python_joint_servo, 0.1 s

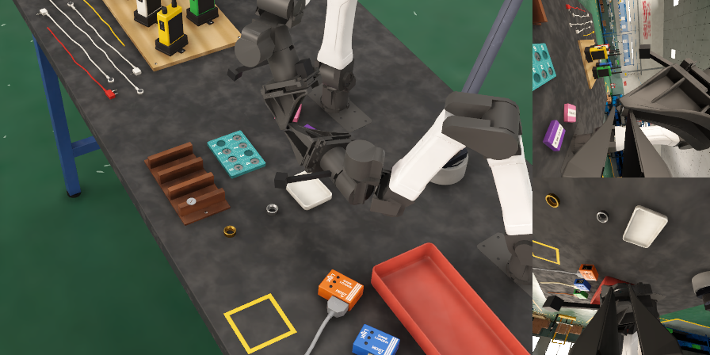R joints 21 -5 96 77 59 -95, 319 -148 1036, -2 54 -84, -87 -42 -24, 18. L joints 48 21 134 -69 41 -106, 316 -128 1027, -11 -99 4, -31 7 95, 16. Camera 1095 893 2207, -40 -57 -71, -82 57 1
right.servo_j([0.364, -0.086, 1.677, 1.351, 1.032, -1.665])
right.gripper.move(0.018)
left.servo_j([0.830, 0.368, 2.347, -1.199, 0.724, -1.849])
left.gripper.move(0.016)

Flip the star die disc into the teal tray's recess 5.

right.servo_j([0.364, -0.086, 1.677, 1.350, 1.032, -1.664])
right.gripper.move(0.017)
left.gripper.move(0.014)
